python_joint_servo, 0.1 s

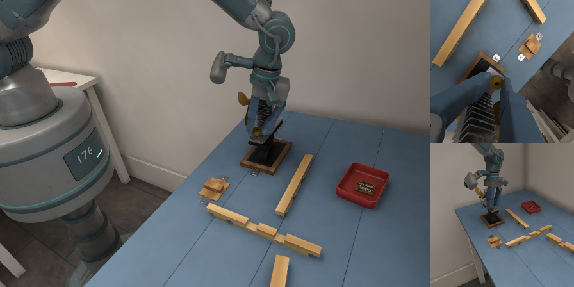R joints -10 55 78 2 60 -87, 622 113 931, -24 -2 -97, -97 -10 24, 22. Torso joints 278. Base. Camera 733 -509 1340, -28 77 -58, 96 25 -12
arm.servo_j([-0.178, 0.965, 1.359, 0.027, 1.051, -1.513])
arm.gripper.move(0.022)
torso.move(0.278)
base.move(0.000, 0.000, 0.000)

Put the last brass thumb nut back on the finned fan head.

arm.servo_j([-0.179, 0.972, 1.357, 0.028, 1.046, -1.512])
arm.gripper.move(0.009)
